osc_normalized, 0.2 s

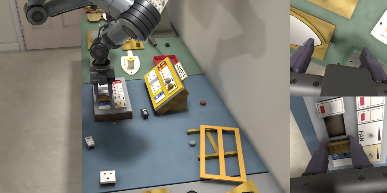R 173 -200 68, 0 0 -100, 100 -7 0, 43. L 292 357 151, 10 14 -99, 14 -98 -12, 94. Base. Camera 80 -1340 789, 19 82 -54, 97 -23 0

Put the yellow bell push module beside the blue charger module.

[0.000, -0.001, -0.062, 0.000, 0.000, 0.000, 0.35, 0.000, 0.000, 0.000, 0.000, 0.000, 0.000, -0.99, 0.000, 0.000, 0.000]
